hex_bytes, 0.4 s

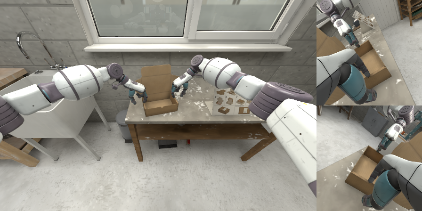R 146 499 652, -4 100 0, -97 -4 -24, 25, tips 21 26 153, 22 88 154, 9 55 93. L -129 495 577, 0 100 0, -97 0 -24, 26, tips 21 -26 154, 22 -90 155, 8 -54 93. Base. Head 0 43. Camera 1361, 0 68 73, 100 0 0

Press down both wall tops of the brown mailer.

8058167A0800800800C4A8008008007FF81F8028008008007FB80A86F800800800C7B800800800800800800800800800800800800800800
